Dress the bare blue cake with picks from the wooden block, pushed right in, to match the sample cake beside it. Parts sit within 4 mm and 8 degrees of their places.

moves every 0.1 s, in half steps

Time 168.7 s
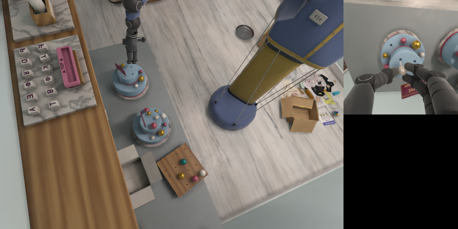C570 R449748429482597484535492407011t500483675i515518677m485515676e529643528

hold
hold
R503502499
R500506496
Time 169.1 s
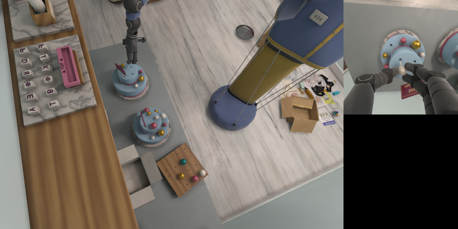C570 R449749428481597485535492407011t500483675i515518677m485515676e529643528

R500510496
R504512498
R506514499
R504512500
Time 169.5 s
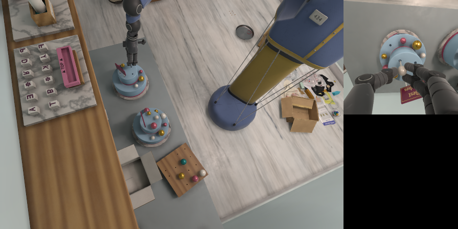C570 R449752428481597485535492407011t500483675i515518677m485515676e528645527

R503512502
R502512504
R502522504
R503532502
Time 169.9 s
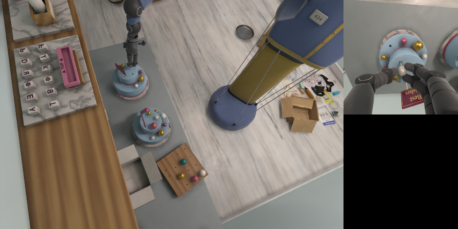C570 R449756428481597484535492407010t500483675i515518677m485514676e528645527

R503538502t500516493i500484493
R502540501e495512485
R503536502t500517492i500483493
R504530500m500491497
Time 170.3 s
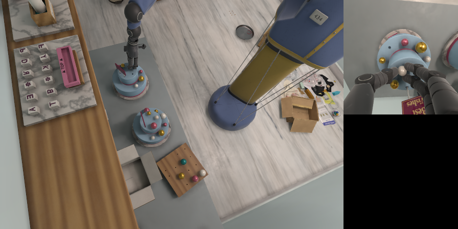C570 R448762428481597484535492407010t500483675i515517677m485514676e528647525

R505520503t500518492i500482493m500490497
R505514503t500521490m500485494
R505506503t500522490
R507496504t500521490
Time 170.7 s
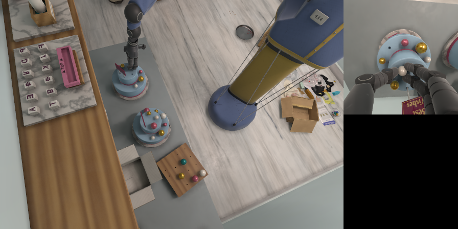C570 R448763428481597484535491407009t500484675i515517677m485514676e528647525

Ri500483494m500486494
R508496502
Rt500518491i500484494m500488495
hold
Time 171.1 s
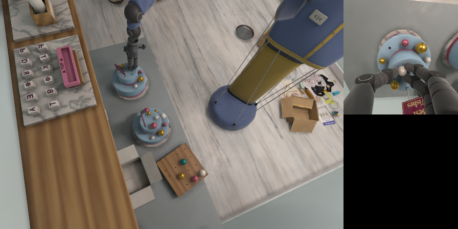C570 R448763428481597484534491407009t500484675i515517677m485514676e528647526

Rt500518492i500485495
hold
hold
hold
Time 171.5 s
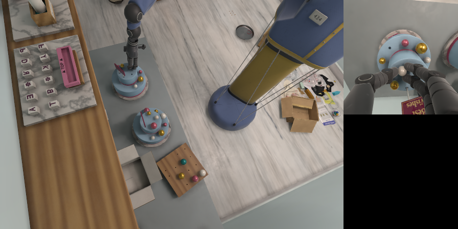C570 R448763428481597484534492406009t500483675i515517677m485514676e528647526

Rt500517492i500486495m500489496
hold
Rt500516493i500487495m500490496
hold
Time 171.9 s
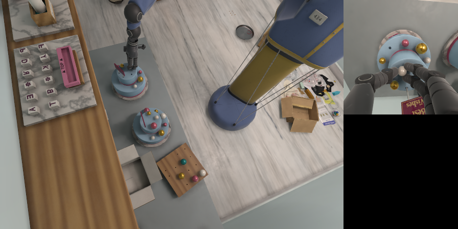C570 R448763428481597484534492406010t500483675i515517677m485514677e528647526

Rt500515493i500488495m500490496
Rm500491496
Rt500508497i500493498m500495498
Rt500501500i500499500m500499500
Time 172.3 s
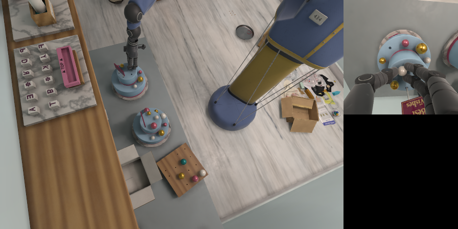C570 R448762428481597484534492406011t500483676i515518677m485515677e528647526

R511500505t500499500i500501500m500501500
Rt500498500i500502500m500502500
R510494504t500497499i500504499m500502499
R509476505t500493500i500507500m500506500
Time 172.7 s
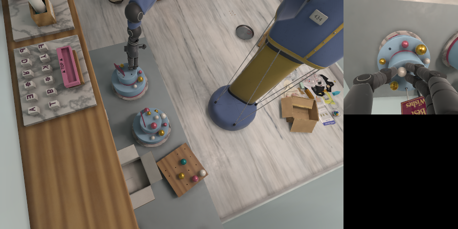C570 R449762428481597484535492407019t500479675i515520677m485521677e528647526

R511460502500502500500t500485501i500513501m500514500
R516452489497504501500i500512501m500515501
R528452470493508503500m500509500
R541450452488514504500
